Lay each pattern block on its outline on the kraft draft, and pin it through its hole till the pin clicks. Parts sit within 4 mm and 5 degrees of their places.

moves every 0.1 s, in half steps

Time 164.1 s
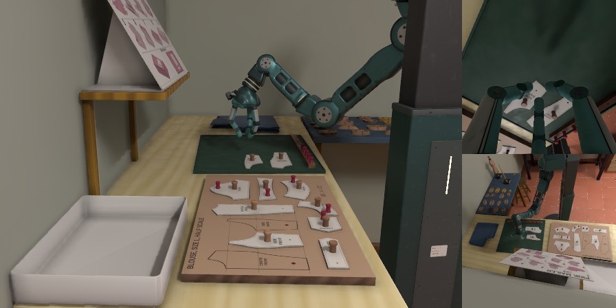C515 R512593656500600500598500519025t500479652i518510653m482510652e579571629

B434503456
B431503454
B429503453
B429503454
B432503455
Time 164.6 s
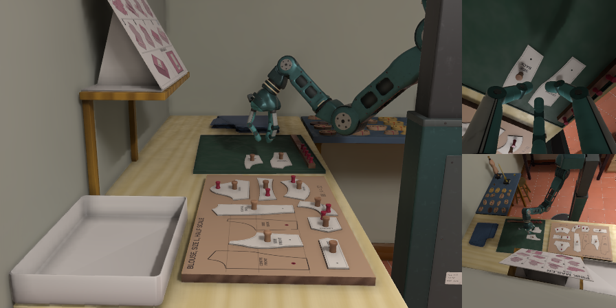C515 R529593638500600500600500501025t500479652i518510653m482510652e590571602

B437503458
B443502462
B450502468
B459501474
B470501481
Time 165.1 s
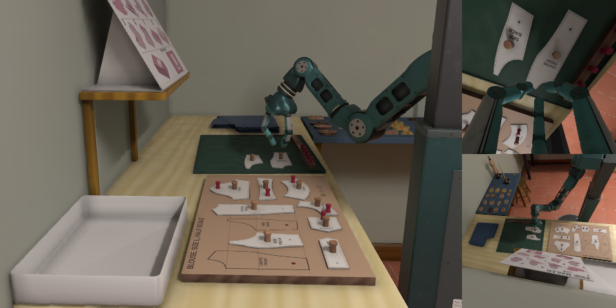C515 R539593623500600500599500489025t500479652i518510653m482510652e595571579

B482501488
R498502504 B493501496
B500501507
B503501519
B505501532
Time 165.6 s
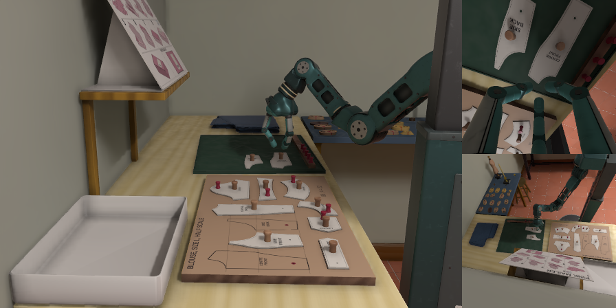C515 R538593618500600500599500489025t500479652i518510653m482510652e594571575

B506501544
R497500496 B507501555
B508501564
B509501572
R500500500 B510501577
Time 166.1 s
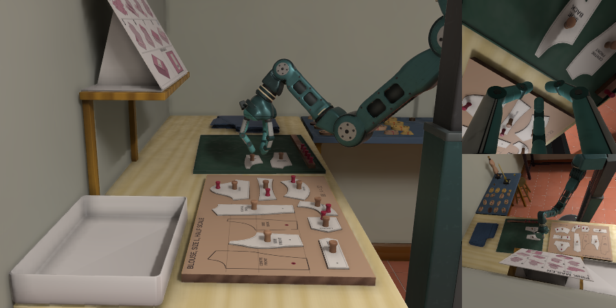C515 R519593601500600500600500509025t500479652i518510653m482510652e582571570

B510501580
B510501580
B509501579
B509501575
B508501569
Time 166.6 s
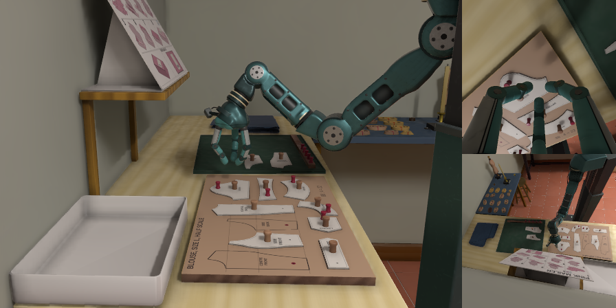C515 R498593571500600500593500537025t500479652i518510653m482510652e568571559

B507501559
B506501550
B505501538
R501500502 B503501526
B501501512
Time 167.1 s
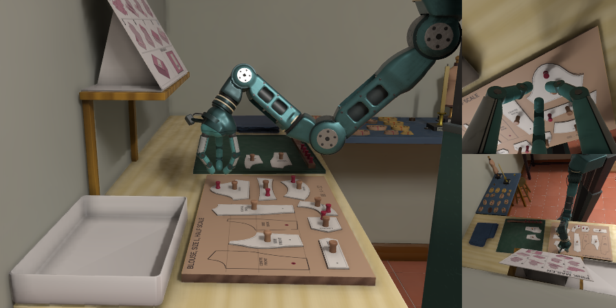C515 R491593552500600500586500551025t500479652i518510653m482510652e561571552

R502500504
hold
hold
hold
B500500500
R500492500e500492500
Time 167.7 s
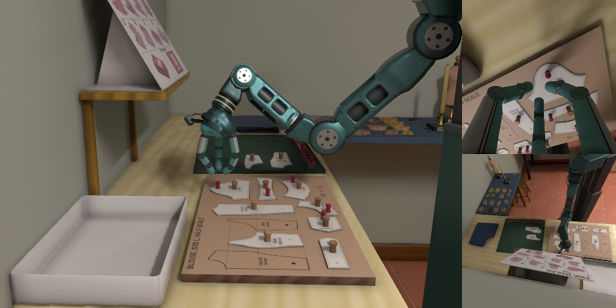C515 R491593552500600500586500552025t500479652i518510653m482510652e561571552

R500478500e500478500
R500462500e500462500
R500450500e498454501
R500444500e496452500
R500450500e496454500
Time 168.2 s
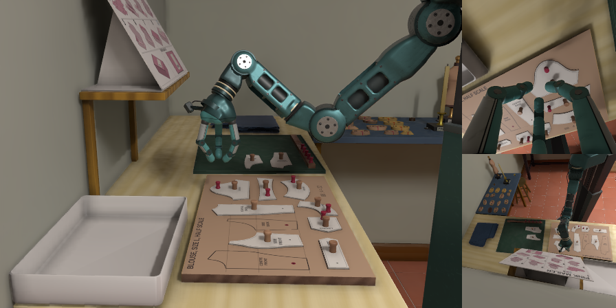C515 R491583552500600500586500552025t500479652i518510653m482510652e560562552

R500456500e500456500
R500456500e500456500
R500462500e502460499
R502476499e506468499
hold
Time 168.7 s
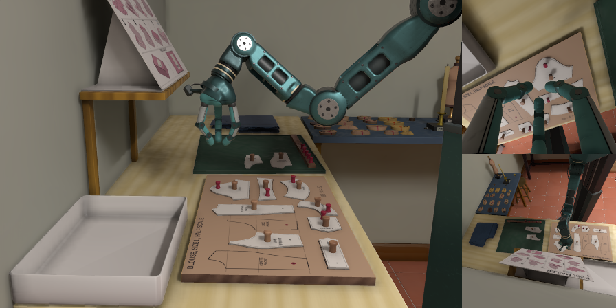C515 R491573552500600500586500552025t500479652i518510653m482510652e561551552

hold
hold
hold
hold
R501518502
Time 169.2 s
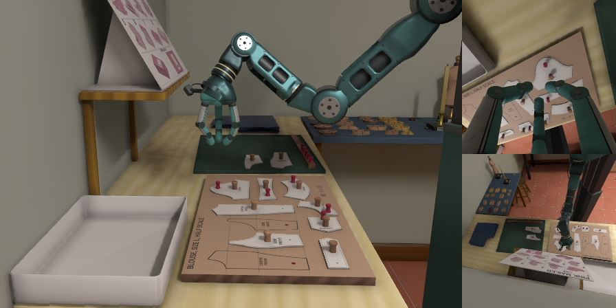C515 R491573552500600500586500552025t500479652i518510653m482510652e561551552

R503540505
R508564516
R516574530499502498500
R531568556499504498500
R543552579499506498500
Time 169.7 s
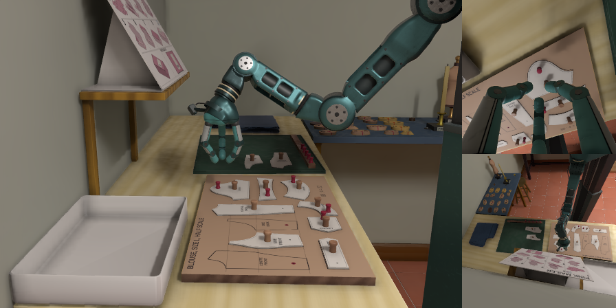C515 R493586556501600499586499551025t500479652i518510653m482510652e568556554

R553528594499506498500
R557510601499508498500
R557500606501508497500
R557500603501508497500
R557498603499506498500
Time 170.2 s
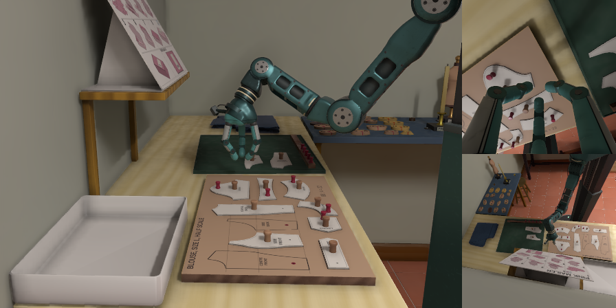C515 R507592581502600499589498545025t500479652i518510653m482510652e576559564

R557500603499508498500
R557500603500508500500
R557500603500508500500
R559498602500506500500
R561500601500508500500
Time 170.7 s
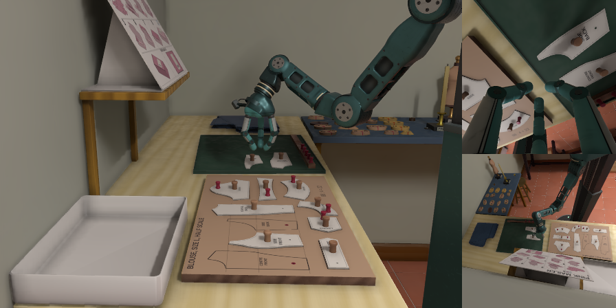C515 R523591610502600498592499539025t500479652i518510653m482510652e583558576

R563500600502508499500
R565500599502508499500
R565498597500508500500
R568500598500508500500
R572500596501508502500
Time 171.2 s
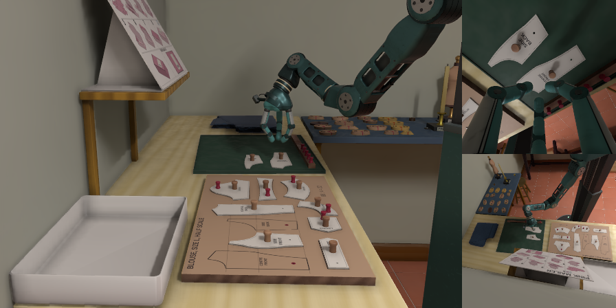C515 R538591633502600497594499533025t500479652i518510653m482510652e589553589

R574502592503510501500
R575504590503510501500
R575510585504510500500
R566520572503508501500
R553526556503506501500
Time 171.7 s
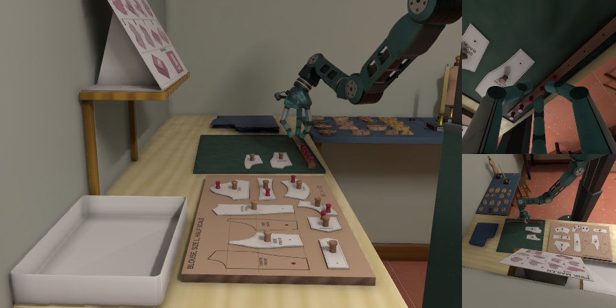C515 R557593656500600499597500525025t500479652i518510653m482510652e597546601

R534528536503504501500
R520526521
R507516510502502499500
hold
hold
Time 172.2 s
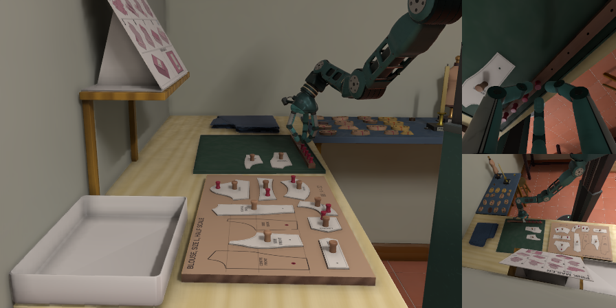C515 R564599663500600500598500522025t500479652i518510653m482510652e600544604

R499500498
hold
hold
R499518498t500505500i495497500m504498500
R500532496
R500534496t500505500m504497500
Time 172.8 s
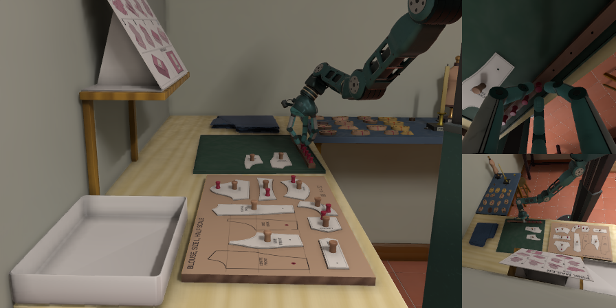C515 R564602663500600500598500522019t500483653i515509653m484509653e600544603

R499524498t500505500i495497500m505497500
R500512500t500505500i495497500
Rt500505500m505497500
Rt500503499i496498498m504498498
Rt500505497i493496495m507496496
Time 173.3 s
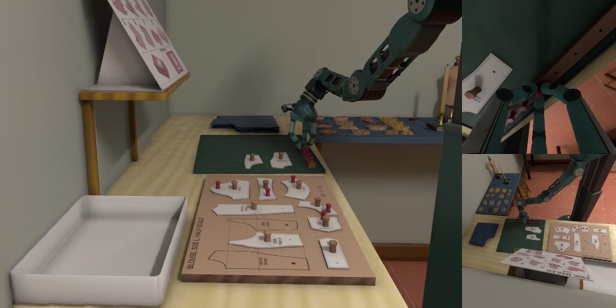C515 R564605662500600500598500522009t500488653i511506653m489506653e600545603

R500498500t500506496i491495494m508495495
R500494500
R500478500m507496496
R498460496
R491442482500498500500
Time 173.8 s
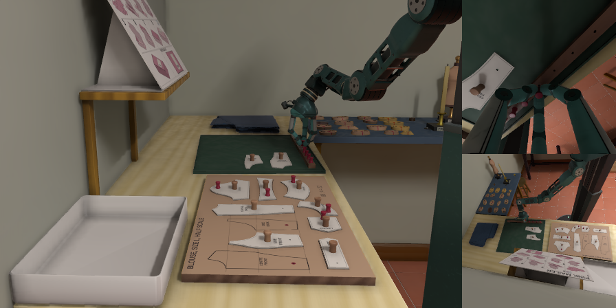C515 R564602662500600500598500522006t500489652i510506652m490506652e600545603

R482438460498496501500
R465452423497492499500
R453474391496488497500t500507497i491494495m509495495
R448492372496486497500t500508496i490493494m510494494
R449498366498486496500i489493494
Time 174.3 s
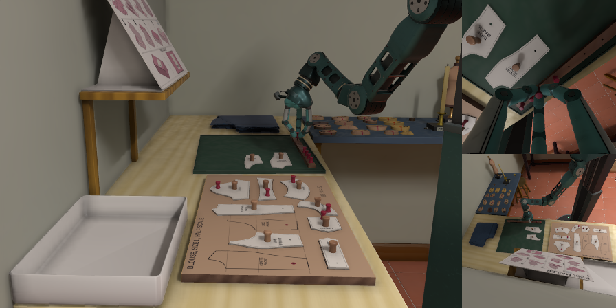C515 R555591642501600499595499530006t500489652i510506652m490506652e597555590

R456500365499488498500t500508496
R460500365499488498500
R462500364499490498500
R464500364499490498500
R466500364500490500500
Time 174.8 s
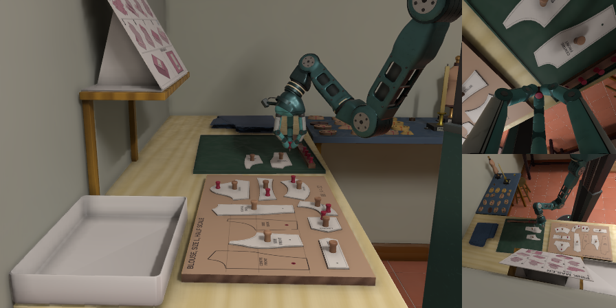C515 R544591607503600500592497539006t500489652i509505652m490505652e595565570

R468502363498488501500
R470502363498488501500
R470500363498488501500
R473500363498488501500
R474500363498488501500
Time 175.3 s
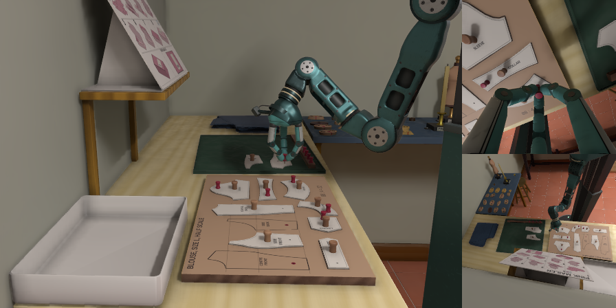C515 R536591571503600500587497549006t500489652i509505652m490505652e598570553

R476500362499488503500
R479500362499488503500
R482504365497488504500
R485506370497488504500
R490512388499490503500
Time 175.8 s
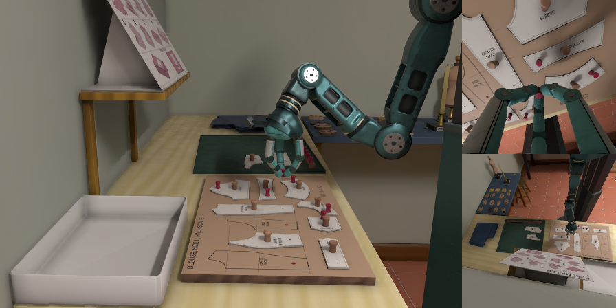C515 R531592536501600501582499558006t500489652i509505652m490505652e599571543

R492516410498492501500i490493493
R494520440498494501500i490493493m510494494
R496518466i491493494m509495495
R499512485t500505497i494495496m506496496
Ri494495496
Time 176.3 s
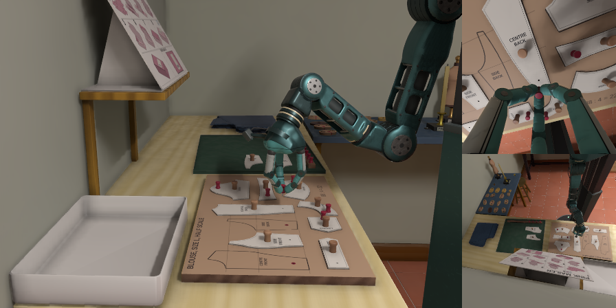C515 R530596522500600500579500561006t500489652i510506652m490506652e600572539

Ri493494496
Ri493494496m506496497
R501502502i493494496m506496497
R501516502i493494496m506496497
R503530501i494494496m506496497
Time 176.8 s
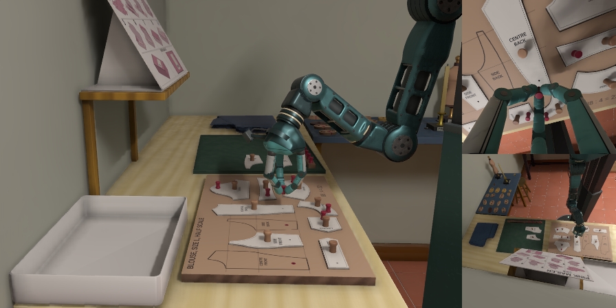C515 R530596522500600500579500561006t500489651i510506652m490506652e601572540

R503532501i494494496m506496497
R503526501i494494496m507496497
R500520500i493494496
R500516500i493494496
R500512500i494494496
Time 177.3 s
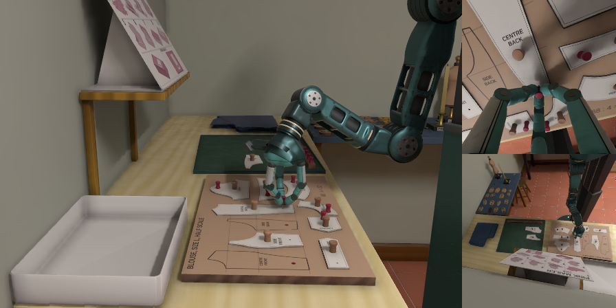C515 R530603522500600500579500561006t500489651i510506652m490506652e604572540

R501510502i494494496
R501508502t500506498i493494496m507495496
Rt500507497i492493495m508494495
Rt500508496i491492494m509494494
Ri490492494m510494494
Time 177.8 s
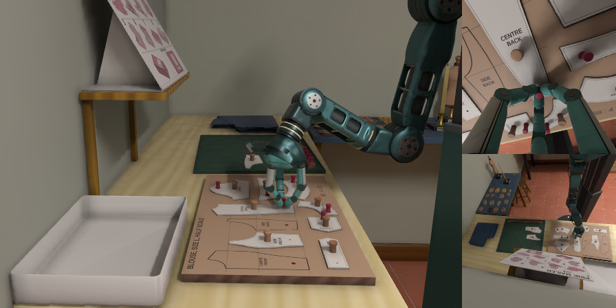C515 R530604522500600500579500561006t500489651i510506652m491505652e605572540

R502506499t500511495i487490492m512492493
R503512501t500517491i479486485m520487486
R503516501t500521488i475483480m525485481
R505522502t500520488i476484481
R505526502i477484481m524486482
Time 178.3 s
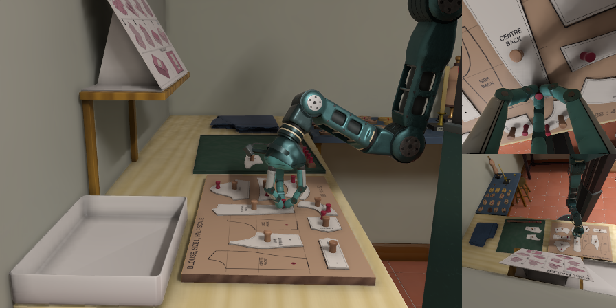C515 R530606522499600500579501561004t500490651i509505651m491505651e606573540

R505530502t500519488i477484482m523486483
R506532504m524486482
Rt500520488i475485481m525486481
hold
R505524502
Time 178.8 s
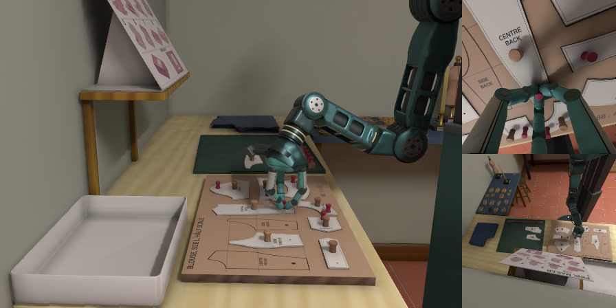C515 R531606522498600500579502561004t500490651i509505651m491505651e606573540

R503514501
R500506500
R498498501
R498496501
hold
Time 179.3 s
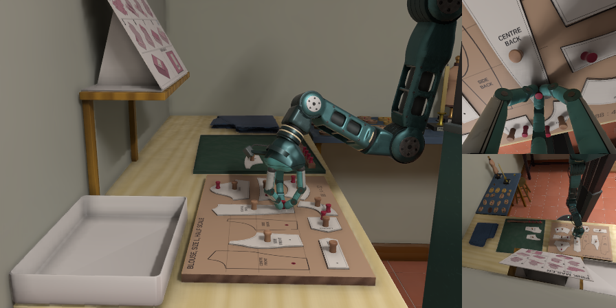C515 R530606522500600500579500561004t500490651i509505651m491505651e605573540

Rt500515491i480488486m519489487
R500498500t500517491i479488485m520488486
Rt500514493i483490489m517490489
Rt500505498i494496497m506496497
R500500500t500499500i501500500m500500499
Rm499500500
Rt500498499i501501499m499501499
Rt500498499i501501499m499501499
Rt500494500i505503500m495503500
Rt500493501i507504501m493504501
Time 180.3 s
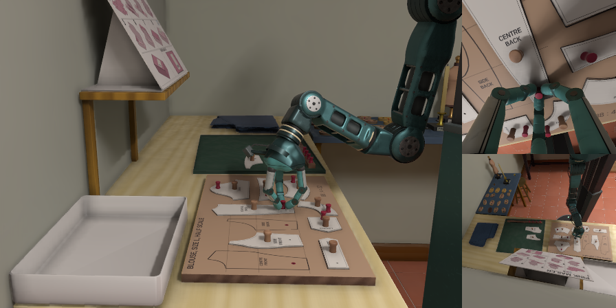C515 R530606522500600500579500561012t500485651i512507651m488507651e605573540

R500498500
R500482500t500497501
R502460504
R503442519500502500500t500499500
R504436538
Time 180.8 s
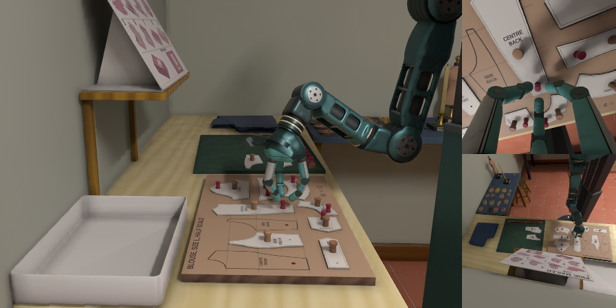C515 R531601523500600500579500561025t500479653i518510652m482510652e603572540

R505450572500506500500
R511470600499508498500
R515488616499510498500
R516496618501508497500
R517500617502508499500
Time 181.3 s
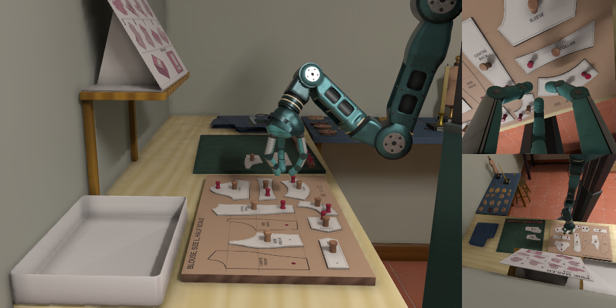C515 R533592545500600499583500556026t500479652i518510652m482511652e601572546

R520500618502510499500
R522502617501510497500
R524500616503510496500
R524500616502510499500
R525500615502510499500
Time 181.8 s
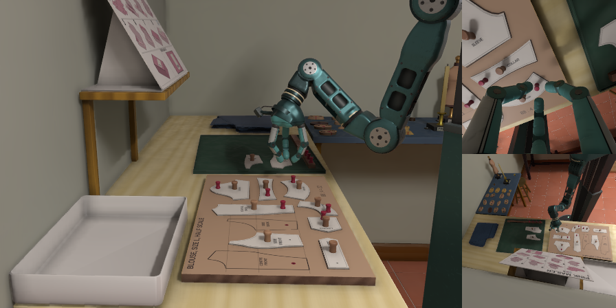C515 R539592575502600500587499549026t500479652i518510652m482511652e599570555

R528500616502508499500
R530500615502508499500
R532500614500508500500
R532500614500508500500
R532500614501508502500
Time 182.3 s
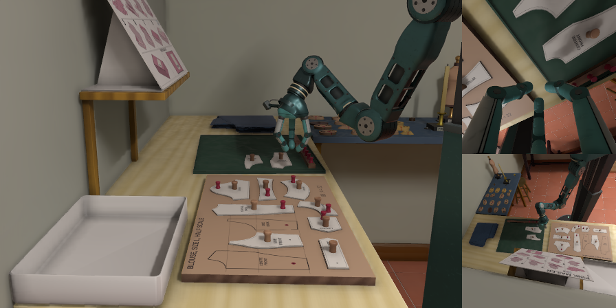C515 R546592604501600499591499542026t500479652i518510652m482511652e597566570

R533500613503508501500
R538500613503508501500
R541502611500508500500
R544508608501508502500
R544514603503508501500
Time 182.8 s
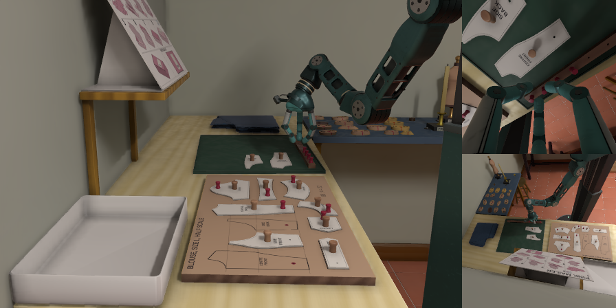C515 R556592633500600498593500536026t500479652i518510652m482511652e598558587

R539524588503508501500
R530530568503506501500
R519532542502504499500
R511528521
R504518507
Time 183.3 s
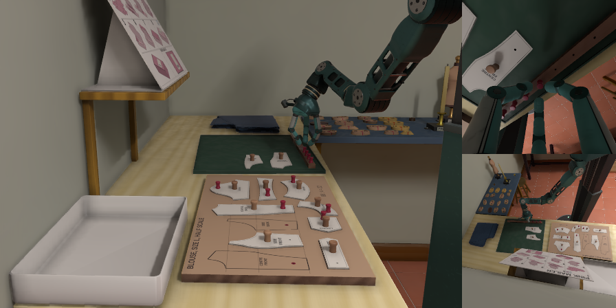C515 R564600652500600499595500531026t500479652i518510652m482511652e601552595

hold
hold
hold
R498512501t500504500i496498500m504498500
R498524501
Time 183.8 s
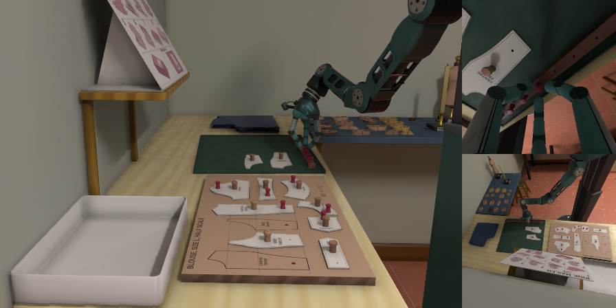C515 R564602652500600500595500531022t500481652i517510652m483510652e601552595

R498524501t500504500i496498500
R500516500t500504500i496497500m504498500
R500508500t500504500i496497500m504498500
Rt500504500i496497500m504498500
Rt500504500i496498500m504498500
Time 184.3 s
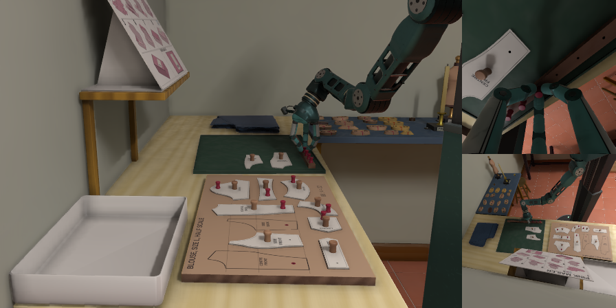C515 R564605652500600500595500531010t500487652i511506653m488507652e601553595

Rt500501500i498499499m502499499
R500498500t500504498i493496496m506496497
R500494500t500508496i489494493m510494494
R500478500t500509495i488493493m511494493
R498460496i489494494
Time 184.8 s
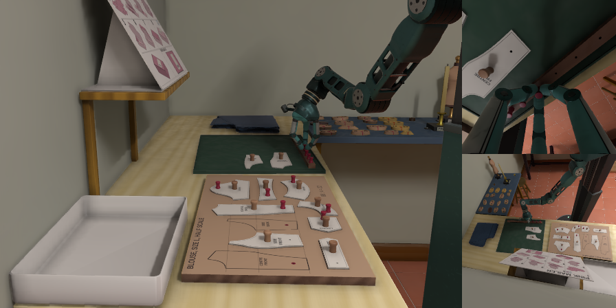C515 R564602652500600500595500531006t500489651i509505652m490506651e601553595

R489442479501498502500t500507496
R476436454501496502500
R460452417500492500500
R447476388498488501500i490494494
R440492371498486501500
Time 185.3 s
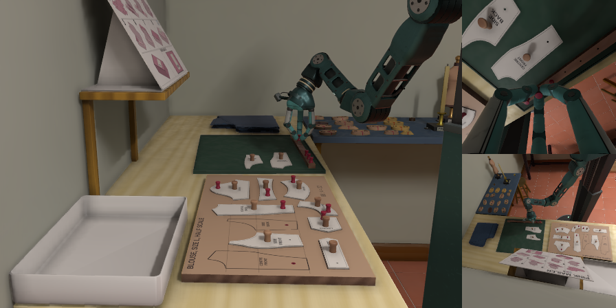C515 R556591637499600501593501536006t500489651i509505652m490506651e598558587

R443498367500486500500
R449500366500484500500
R455502364497484499500
R458500362497484499500
R463500362499482498500
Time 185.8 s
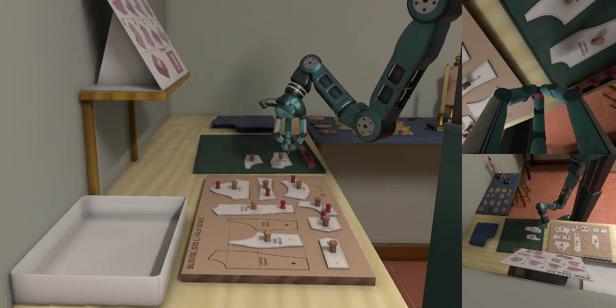C515 R543591602499600501588500548006t500489651i509505652m490506651e596567567

R467500362499482498500
R471502360497480499500
R475502360497480499500
R477500359497480499500
R477500359497480499500
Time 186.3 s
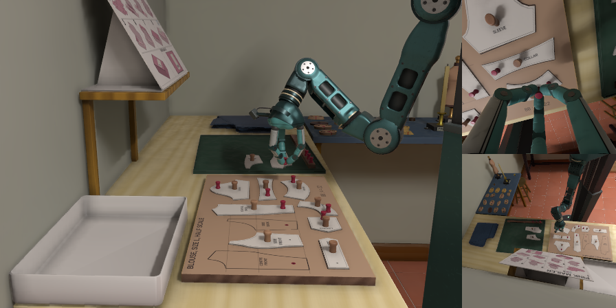C515 R536591562501600501577499564006t500489651i509505652m490506651e598570552

R479500358497478499500
R480500360497478499500
R481500359497480499500
R483500358497480499500
R487500356498480501500
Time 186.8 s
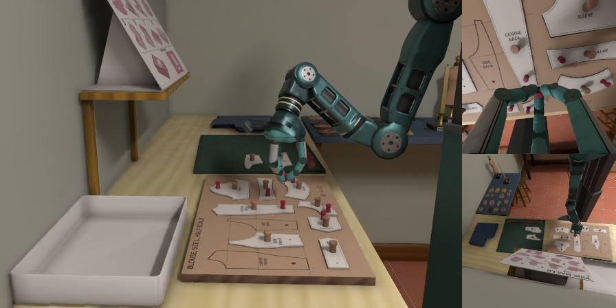C515 R531591530502600500565498576006t500489651i509505652m490506651e596571542

R489500357496480502500
R489500357496480502500
R491502361499482503500
R494506366499484503500
R497512385499486503500
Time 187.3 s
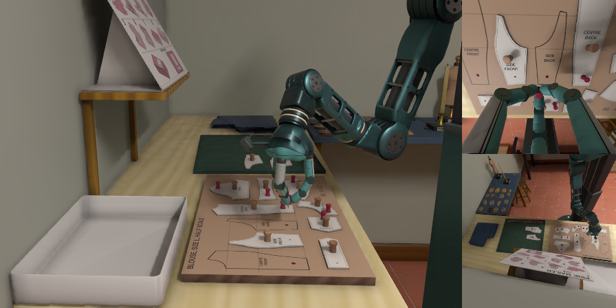C515 R530592494501600501552499586006t500489651i509505652m490506651e590568530

R498516409499488503500
R496518439499492503500
R497518463498496501500
R499512485
R500504496
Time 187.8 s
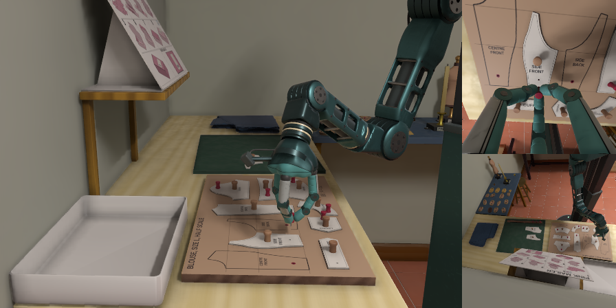C515 R529596479500600500546500589006t500489651i509505652m490506651e589566524

hold
hold
R499516503
R499532503
R499536503
R500528500
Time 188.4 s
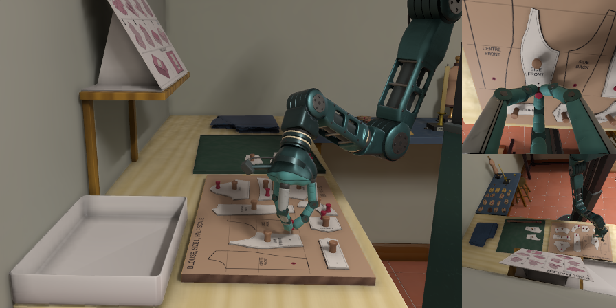C515 R529601479500600500546500589006t500489651i509505652m490506651e590567525

R500520500
R500516500
R500512500
R503510501
R503510501m509494495
